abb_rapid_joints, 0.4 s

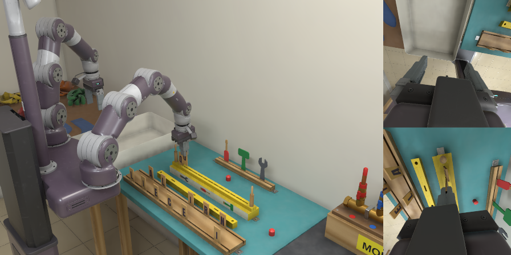R joints -18 50 14 74 5 36 -76, 547 -17 970, 9 8 -99, 100 0 9, 3. L joints 30 9 3 121 0 48 -30, 334 349 1149, 0 0 -100, 0 -100 0, 94. Torso joints 803. Base. Camera -475 -1314 1860, 57 70 -42, 77 -64 -2
T_ROB_R: MoveAbsJ [-18.2,49.9,13.8,73.5,4.9,36.3,-75.8], vmax, fine, tool0;
T_ROB_R: g_MoveTo 2.7;
T_ROB_L: MoveAbsJ [30.4,8.9,3.0,120.5,0.1,47.5,-30.5], vmax, fine, tool0;
T_ROB_L: g_MoveTo 94.0;
Set_torso [802.9];
Set_base [0.0,0.0,0.0];

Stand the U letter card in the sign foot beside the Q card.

T_ROB_R: MoveAbsJ [-18.2,50.7,14.2,73.2,5.2,35.1,-76.0], vmax, fine, tool0;
T_ROB_R: g_MoveTo 0.0;
Set_base [-0.1,0.2,0.0];
